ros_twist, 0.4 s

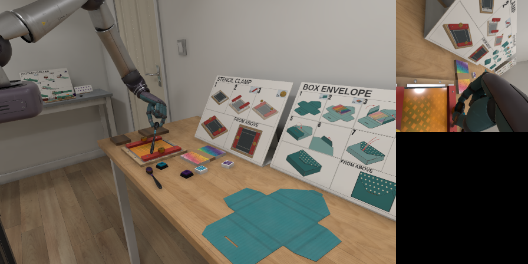R 544 77 110, -30 -35 -88, 76 -65 0, 9, tips 15 30 124, 15 63 126, 6 43 72, -9 40 65, -22 39 58. Base. Camera 119 -914 419, 50 80 -32, 83 -55 -8

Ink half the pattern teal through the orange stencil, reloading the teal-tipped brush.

twist: {linear: {x: -0.012, y: -0.011, z: 0.025}, angular: {x: -0.12, y: 0.11, z: 0.00}}
gripper: {position: 0.006}
thumb: {thumb_x: 0.000, thumb_y: 0.000, thumb_z: 0.000}
index: {index_x: 0.000, index_y: 0.000, index_z: 0.000}
middle: {middle_x: 0.000, middle_y: 0.000, middle_z: 0.000}
ring: {ring_x: 0.000, ring_y: 0.000, ring_z: 0.000}
little: {little_x: 0.000, little_y: 0.000, little_z: 0.000}
cmd_vel: {linear: {x: 0.000, y: 0.000}, angular: {z: 0.000}}
